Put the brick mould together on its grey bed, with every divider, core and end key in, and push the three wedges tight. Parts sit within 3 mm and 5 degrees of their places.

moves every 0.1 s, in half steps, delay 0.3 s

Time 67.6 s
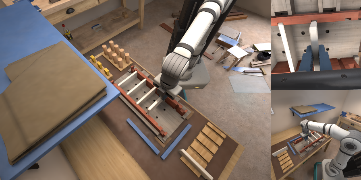C561 R534638321501600500570499428011e586564395

R502502499501500502500
R503506498
R503516498
R502528499
R500542500
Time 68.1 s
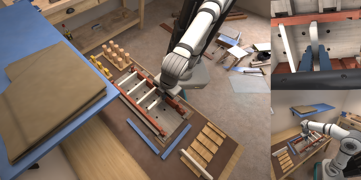C561 R534639320501600500569500427011e586564395

R500552500
R500556500
R500552500
R500540500
R501526502
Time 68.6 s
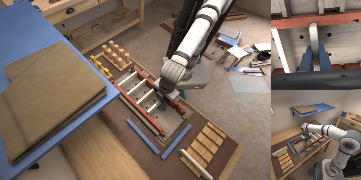C561 R534649320501600501569500427011e585564394

R500512500
hold
hold
R500500500
hold
hold
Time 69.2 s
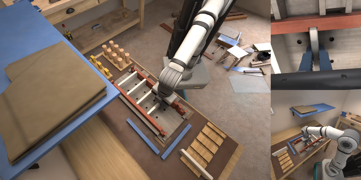C561 R534656320501600501569500427011e584565391

hold
R500500500500500500519
hold
hold
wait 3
R500490500
